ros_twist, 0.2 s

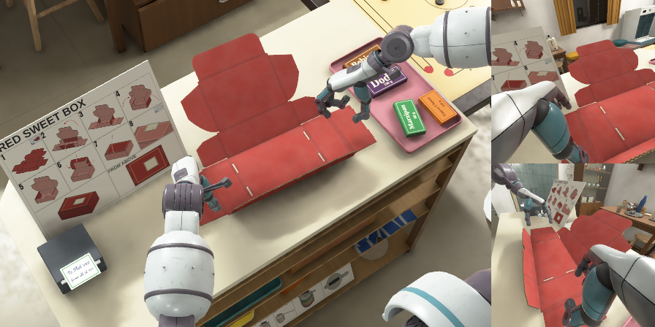R 708 -146 67, -34 26 -90, 72 69 -7, 34, tips 23 21 139, 23 96 141, 9 55 93. L 730 267 66, -4 -35 -94, -100 10 0, 68, tips 21 2 153, 21 -117 154, 8 -55 93. Base. Camera -32 662 1627, 42 -29 -86, -55 -84 1

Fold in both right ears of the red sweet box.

right_twist: {linear: {x: 0.040, y: -0.054, z: 0.007}, angular: {x: 0.16, y: 0.35, z: -0.54}}
right_gripper: {position: 0.034}
right_thumb: {thumb_x: 0.000, thumb_y: 0.000, thumb_z: 0.000}
right_index: {index_x: 0.000, index_y: 0.000, index_z: 0.000}
right_middle: {middle_x: 0.000, middle_y: 0.000, middle_z: 0.000}
left_twist: {linear: {x: 0.020, y: -0.022, z: -0.064}, angular: {x: -0.07, y: 0.03, z: 0.03}}
left_gripper: {position: 0.067}
left_thumb: {thumb_x: 0.000, thumb_y: 0.000, thumb_z: 0.000}
left_index: {index_x: 0.000, index_y: 0.000, index_z: 0.000}
left_middle: {middle_x: 0.000, middle_y: 0.000, middle_z: 0.000}
cmd_vel: {linear: {x: 0.000, y: 0.000}, angular: {z: 0.00}}
